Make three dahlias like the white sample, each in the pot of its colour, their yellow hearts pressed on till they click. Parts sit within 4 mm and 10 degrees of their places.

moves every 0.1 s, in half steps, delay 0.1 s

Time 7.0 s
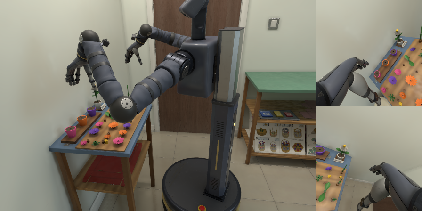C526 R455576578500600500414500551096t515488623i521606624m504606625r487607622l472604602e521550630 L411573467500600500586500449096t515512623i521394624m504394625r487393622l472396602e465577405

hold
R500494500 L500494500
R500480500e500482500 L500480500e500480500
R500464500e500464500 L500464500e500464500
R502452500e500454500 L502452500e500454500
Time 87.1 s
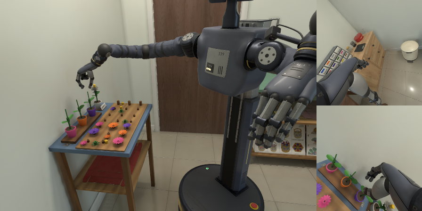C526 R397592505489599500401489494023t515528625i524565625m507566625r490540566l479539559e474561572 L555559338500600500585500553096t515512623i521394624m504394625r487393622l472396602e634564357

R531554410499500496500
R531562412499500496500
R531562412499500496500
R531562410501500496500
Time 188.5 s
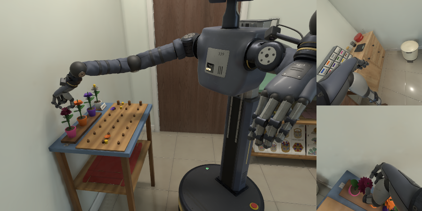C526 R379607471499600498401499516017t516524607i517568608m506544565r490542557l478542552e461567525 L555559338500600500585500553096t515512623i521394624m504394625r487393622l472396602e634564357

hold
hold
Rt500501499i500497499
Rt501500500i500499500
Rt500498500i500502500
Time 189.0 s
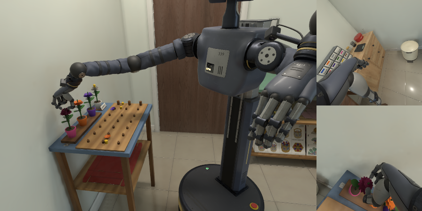C526 R379607471499600498401499516017t515524607i517568608m506544565r490542557l478542552e461567525 L555559338500600500585500553096t515512623i521394624m504394625r487393622l472396602e634564357

Rt499497500i500503500
Rt499496500i499506500m500500502r500499501l500499501
Rt500498500m500499505r500500503l501498503
Rt501500499m500500506r500500504l500499502
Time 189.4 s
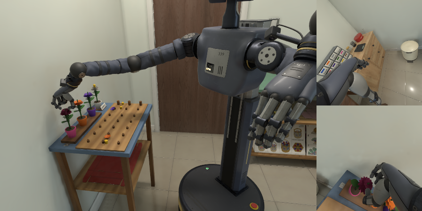C526 R379607471499600498401499516023t515520607i517572608m506544566r490542558l478541553e461567525 L555559338500600500585500553096t515512623i521394624m504394625r487393622l472396602e634564357

Rm500500506r500499503l500500502
Rm500500504r500500502l500500502
Rt501500500m500500503r500500502
Ri500499499l500500502
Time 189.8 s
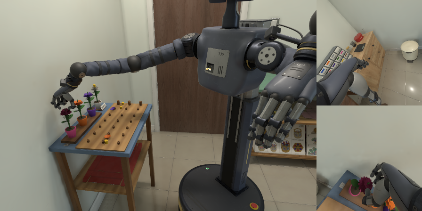C526 R379607471499600498401499516023t516521606i516574608m506544573r490542562l478540556e461567525 L555559338500600500585500553096t515512623i521394624m504394625r487393622l472396602e634564357

Rr499500502
Rl500500502
R504486499r500500502
R508462500r500499501e494478510
R526444497t500497500i500503500r500499501e495478522
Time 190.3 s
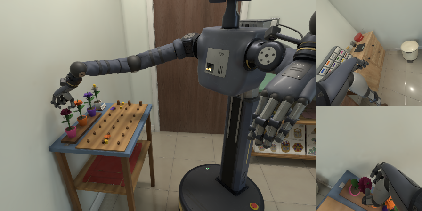C526 R380603471499600498401499516023t517521606i517573607m506544574r490541565l478540559e461565526 L554559338500600500585500553096t515512623i521394624m504394625r487393622l472396602e634564357

R554440494500502500500l501499501
R576472491500504500500r500499501
R584522491502506500500
R586564490501508498500
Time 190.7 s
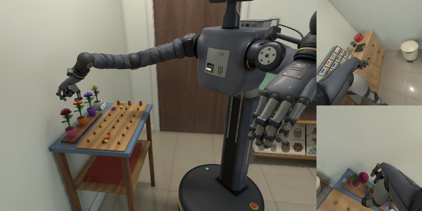C526 R394598469498600499402498518027t517518606i517576607m506544574r490540566l479539560e462567533 L555559338500600500585500553096t515512623i521394624m504394625r487393622l472396602e634564357

R584582489501508498500
R582584489502506500500
R580584492502506500500
R579580492502506500500e519538510
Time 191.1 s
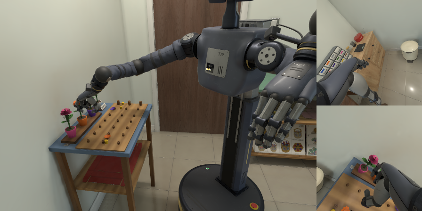C526 R412615467498600500403498524027t517518606i517576607m506544574r490540566l479539560e466577537 L555559338500600500585500553096t515512623i521394624m504394625r487393622l472396602e634564357

R576578491502506500500e517536504
R566566491501504498500
R550550493501504498500
R528530497
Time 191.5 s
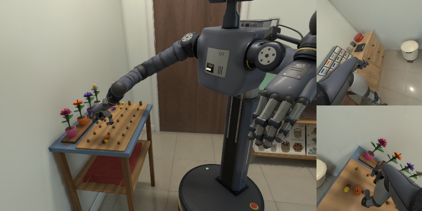C526 R426629466498600501404498527027t517518606i517576607m506544574r490540566l479539560e469584538 L555559338500600500585500553096t515512623i521394624m504394625r487393622l472396602e634564357

R512514499
hold
hold
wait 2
R500522500500502500500
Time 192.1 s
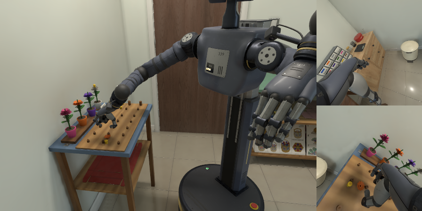C526 R427631466498600501404498528027t517518606i517576607m506544574r490540566l479539560e470585537 L555559338500600500585500553096t515512623i521394624m504394625r487393622l472396602e634564357

R498542500
R498548500
R500542500
R500538500498502500500
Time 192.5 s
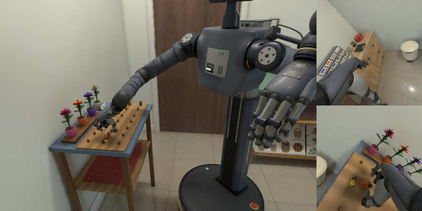C526 R427640465499600501404498528027t517518606i517576607m506544574r490540566l479539560e472589537 L554559338500600500585500553096t515512623i521394624m504394625r487393622l472396602e634564357

R500532500
R500520500
hold
R500500500
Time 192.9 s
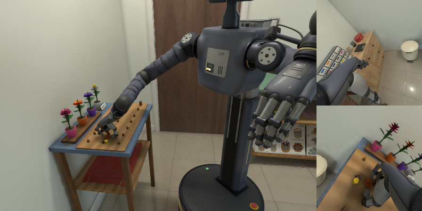C526 R427645465498600500404498529027t517518606i517576607m506544574r490540566l479539560e473591536 L555559338500600500585500553096t515512623i521394624m504394625r487393622l472396602e634564357

Rt500504500i500496500
Rt501512500i501489500
Rt500502500i500498500r500500499
Rt500499500i500498500r501500500
Rt499495500i500499500
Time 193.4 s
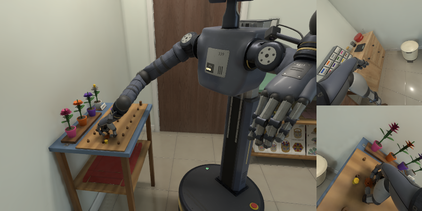C526 R427645465498600500404498529018t517523606i517570607m506544574r490540566l479539560e473591536 L555559338500600500585500553096t515512623i521394624m504394625r487393622l472396602e634564357

Rt500500499i501495499m500500498r500500498l500500498
Rt500503500i500497500m500500501r499500500l500501500
Rt501505500i501497500m500500501l500500501
Rt500501500i500500501m500500501r500500501l500500501
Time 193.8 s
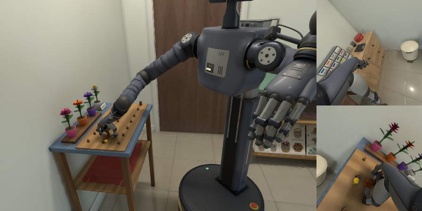C526 R427645465498600500404498529018t517523606i517567607m506544574r490540565l479539559e473591536 L555559338500600500585500553096t515512623i521394624m504394625r487393622l472396602e634564357

Rt500501499i500497499m500500499l500500499
Rt500503499i500496498m500500497r500500497l501500497
Rt500503499m500500497
Rt500504499i501495498m500500497r500500497l501500497
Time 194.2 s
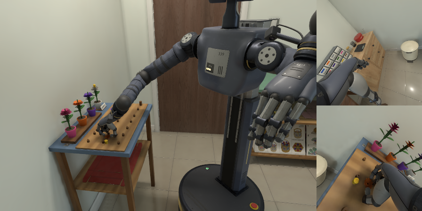C526 R427645465498600500404498529017t517523607i517567608m506544572r490540564l479539558e473591536 L555559338500600500585500553096t515512623i521394624m504394625r487393622l472396602e634564357

Rm500500497r500500497
Rm500500497l500500498
R500500500m500500497r500500497l500500498
R500492500
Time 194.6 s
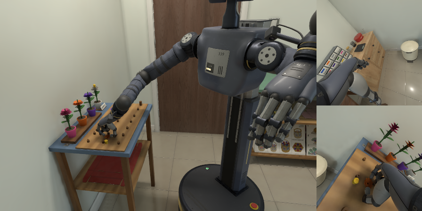C526 R427645465498600500404498529017t517524607i517567608m506544568r490540561l479539555e473591536 L555559338500600500585500553096t515512623i521394624m504394625r487393622l472396602e634564357

R500484500m500500497r500501498l500501498e492488502
R497470503
R495458505
R488450511m500501499r500501499l500501499
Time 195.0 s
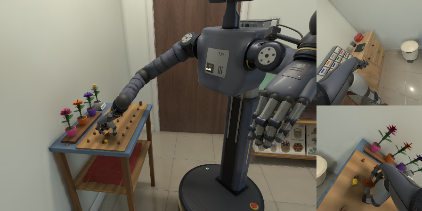C526 R427640466498600500404498529016t517524607i517567608m506544565r490541559l478540553e471588537 L555559338500600500585500553096t515512623i521394624m504394625r487393622l472396602e634564357

R480446518500498500500
R471438524500496500500
R466428529500496500500
R461418535500496500500e484454527
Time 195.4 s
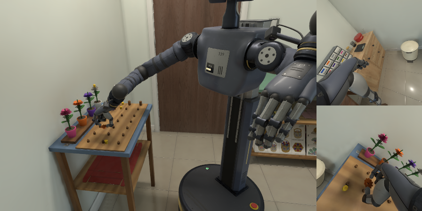C526 R422627470498600500404498527017t517524607i517567608m506545564r490541558l478541552e469582542 L555559338500600500585500553096t515512623i521394624m504394625r487393622l472396602e634564357

R461414535502494500500
R460412537502494500500
R456416538500496500500
R449422544500496500500
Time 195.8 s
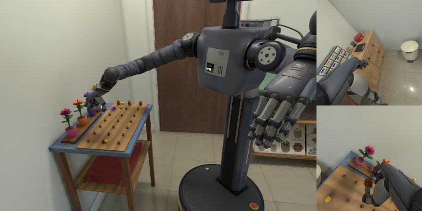C526 R413609477498600501403498524017t517524607i517567608m506545564r490541558l478541552e466572547 L555559338500600500585500553096t515512623i521394624m504394625r487393622l472396602e634564357

R443434550500494500500
R435454560500494500500
R428474564
R426496564500496500500e504482524
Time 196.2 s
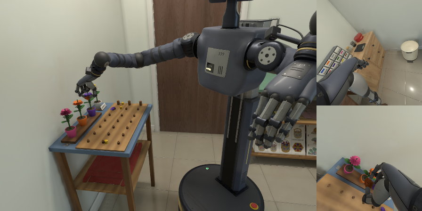C526 R400597489498600501402498520017t517524607i517567608m506545564r490541558l478541552e466567552 L555559338500600500585500553096t515512623i521394624m504394625r487393622l472396602e634564357

R429508562500496500500
R444512549499496502500
R461510535
R482506519
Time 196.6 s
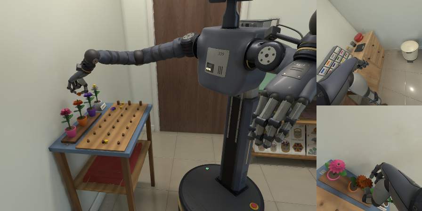C526 R386598501498600500402498517017t517524607i517567608m506545564r490541558l478541552e466565555 L554559338500600500585500553096t515512623i521394624m504394625r487393622l472396602e634564357

R495502505
hold
hold
hold
Rt499503498r499501499
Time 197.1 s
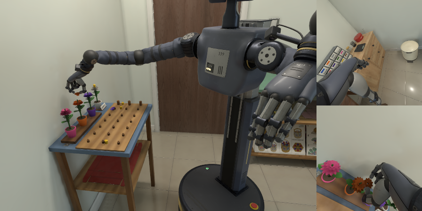C526 R385598502498600500402498517017t517524607i517567608m506545564r490541558l478541552e466565555 L555559338500600500585500553096t515512623i521394624m504394625r487393622l472396602e634564357

hold
hold
R496504493498496500500
R495508487495494503500
R495512487495496503500
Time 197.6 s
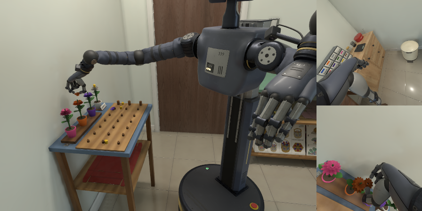C526 R384599501497600499401497515017t517524607i517568608m506545564r490542557l478541552e466565555 L555559338500600500585500553096t515512623i521394624m504394625r487393622l472396602e634564357

R496514491494498501500
R497516497
R500518500
R500516500
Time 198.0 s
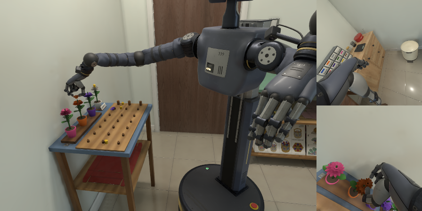C526 R384602499496600496401497514017t517524607i517568608m506545564r490542557l478541552e467567555 L555559338500600500585500553096t515512623i521394624m504394625r487393622l472396602e634564357

R502516500
R502516500
R502516500
R502510500
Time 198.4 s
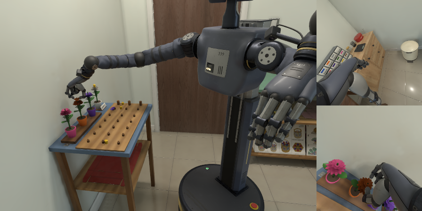C526 R384606499496600496401497514017t517524607i517568608m506545564r490542557l478541552e467568555 L555559338500600500585500553096t515512623i521394624m504394625r487393622l472396602e634564357

R500504500
hold
hold
hold
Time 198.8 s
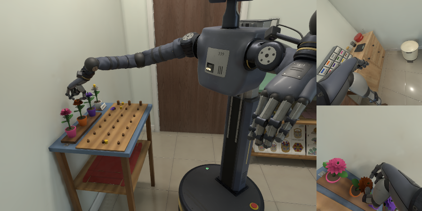C526 R384607499496600496401497514017t517524607i517568608m506545564r490542557l478541552e467569555 L555559338500600500585500553096t515512623i521394624m504394625r487393622l472396602e634564357

Rt499502499i501496499
Rt499501500i500499500
Rt500499500i500501500
Rt500497500i499502500
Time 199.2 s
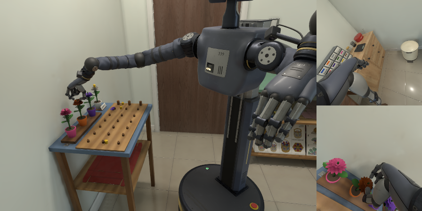C526 R384607499496600496401497514017t517524607i517568608m506545564r490542557l478541552e467569555 L555559338500600500585500553096t515512623i521394624m504394625r487393622l472396602e634564357

Rt500496500i499504500
Ri500504500m500499504r500500502l501498502
Ri500503499m500499507r501497504l501498503
Rt500500499m500499507r500498506l500499505
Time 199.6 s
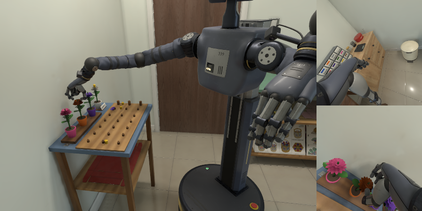C526 R384607499496600496401497514023t517520607i517572608m506544568r490541559l479539554e467569555 L555559338500600500585500553096t515512623i521394624m504394625r487393622l472396602e634564357

Rm500500505r500500504l500500504
Rm500500503r500501503l500500503
Rr500500502
Rr500500502l500500502
Rr500500502
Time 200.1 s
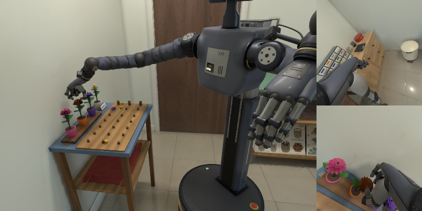C526 R384607499496600496401497514023t517520606i517573607m506543574r490540565l478539559e467569555 L555559338500600500585500553096t515512623i521394624m504394625r487393622l472396602e634564357

R502496501l501500501
R506478507
R514460515502500500500t499497500i499503500
R534466535505500497500
R555484554506500492500e524478562
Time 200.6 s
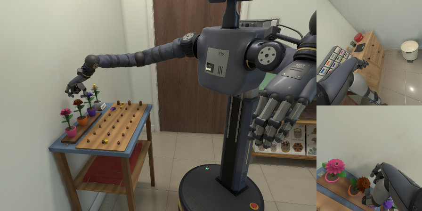C526 R386601501496600497401497514025t516519606i516575607m506543574r490541566l479539560e468566559 L554559338500600500585500553096t515512623i521394624m504394625r487393622l472396602e634564357

R569496569509500487500
R573500576513500484500
R576502578512500482500
R573506576512500482500
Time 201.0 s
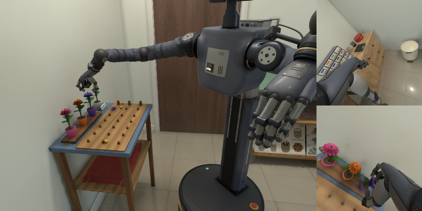C526 R401600517505600504401504514027t516518606i516576607m506543574r490541566l479539560e476561575 L555558338500600500585500553096t515512623i521394624m504394625r487393622l472396602e634564357

R565524578514500482500
R554548575514500482500
R533572566512500482500
R511590553513500484500
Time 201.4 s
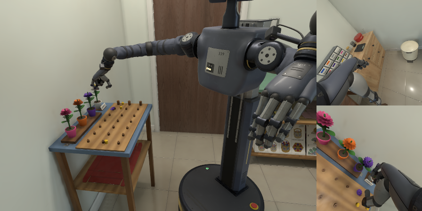C526 R414607533517598514402515515027t516518606i516576607m506543574r490541566l479539560e484556585 L555558338500600500585500553096t515512623i521394624m504394625r487393622l472396602e634564357

R494596541513500484500
R490592532513500486500
R489572523510500489500
R494548516506500492500
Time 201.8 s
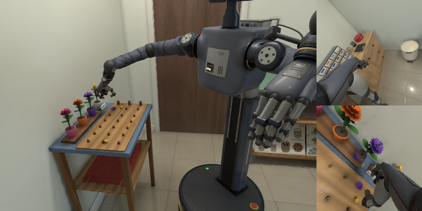C526 R414627542527594522404524517027t516518606i516576607m506543574r490541566l479539560e482562581 L554559338500600500585500553096t515512623i521394624m504394625r487393622l472396602e634564357

R496524507
hold
hold
hold
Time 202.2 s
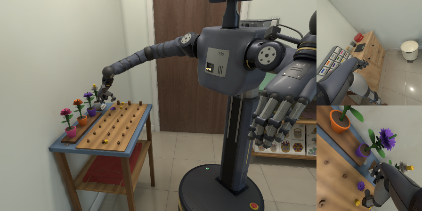C526 R413631543529592524405526518027t516518606i516576607m506543574r490541566l479539560e482564580 L555559338500600500585500553096t515512623i521394624m504394625r487393622l472396602e634564357

hold
R508520506499500502500
R514540513e509492512
R516544514499500502500e509496510
R511538510e508502506
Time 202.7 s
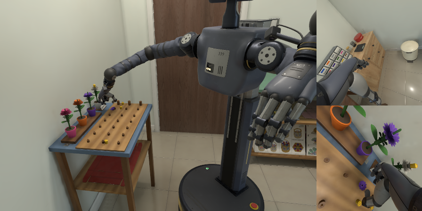C526 R415637545528593524405525517027t516518606i516576607m506543574r490541566l479539560e483563582 L555559338500600500585500553096t515512623i521394624m504394625r487393622l472396602e634564357

R513536509
R510530508498502500500
R505518505
hold
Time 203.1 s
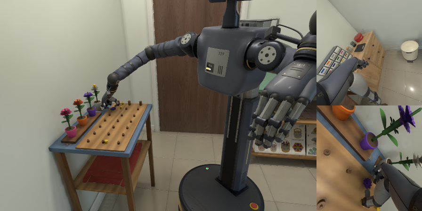C526 R417644547528593522405524518027t516518606i516576607m506543574r490541566l479539560e484564582 L555559338500600500585500553096t515512623i521394624m504394625r487393622l472396602e634564357

hold
Rt501504500i501496500
Rt501512500i501489500
Rt500502500i500498500r500500499
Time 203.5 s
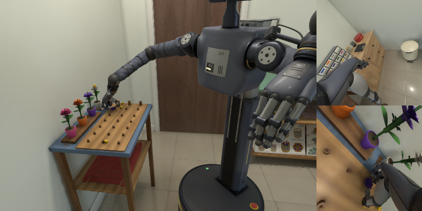C526 R417644547528593522405524518020t516522606i517571607m506543574r490541566l479539560e484564582 L555559338500600500585500553096t515512623i521394624m504394625r487393622l472396602e634564357

Rt500499500i500498500r500499500
Rt500495500i500499500
Rt500500499i501495499m500500498r500500498l500500499
Rt500503500i500497500m500500501r500501500l500500501
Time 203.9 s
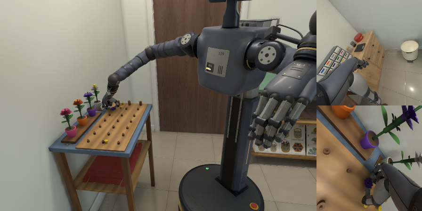C526 R417644547528593522405524518020t516521606i517568607m506543573r490540565l479539559e484564582 L555559338500600500585500553096t515512623i521394624m504394625r487393622l472396602e634564357

Rt501505500i501497500m500500501r500500501l500500501
Rt501501500i500500501r500500501
Rt500501499i500498499m500500499r500500499l500500499
Rt500503499i500496498m500500497r500500497l500500497
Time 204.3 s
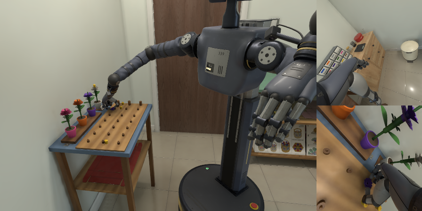C526 R417644547528593522405524518017t517523606i517567608m506543574r490540566l479539560e484564582 L555559338500600500585500553096t515512623i521394624m504394625r487393622l472396602e634564357

Rl501500497
Ri501495498m500500497r500500497l501501497
Rm500500497r500500497
Rt500503498m500500497r500500497l500500498
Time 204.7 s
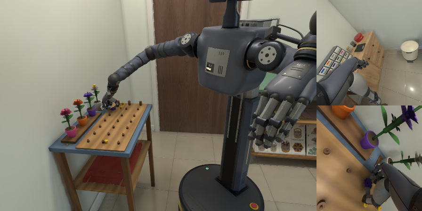C526 R417644547528593522405524518017t517524607i517567608m506543570r490540562l479540556e484564582 L555559338500600500585500553096t515512623i521394624m504394625r487393622l472396602e634564357

R500500500m500500497r500500497l500500498
R500492500
R500482500m500500497r500501498l500501498
R498468500
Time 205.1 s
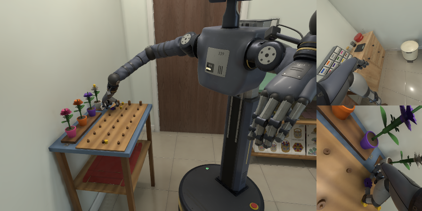C526 R417642547528593522405524518017t517524607i517568608m506543566r490540559l479540554e484563583 L554559338500600500585500553096t515512623i521394624m504394625r487393622l472396602e634564357

R498456499
R495446497499500504500m500501499r499501499l500501499
R493438496496500507500
R490424494492500510500
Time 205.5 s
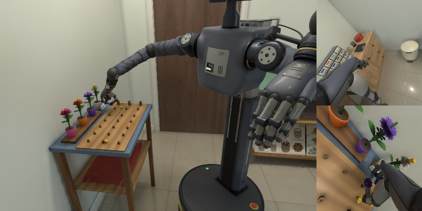C526 R416631546525595521404521518017t517524607i517568608m506544565r490541558l478542552e485559585 L555559338500600500585500553096t515512623i521394624m504394625r487393622l472396602e634564357

R486412493489500513500
R478406487487500516500
R468408481487500516500
R451418471487502516500
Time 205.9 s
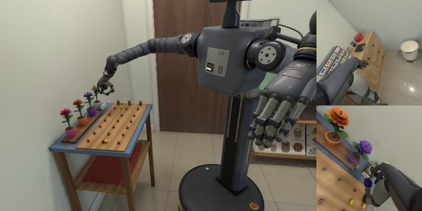C526 R411612543514598513402512516017t517524607i517568608m506544564r490542557l478542552e487553588 L555558338500600500585500553096t515512623i521394624m504394625r487393622l472396602e634564357

R437432464487502516500
R429450456487500516500
R427466457489500515500
R439478464491502515500
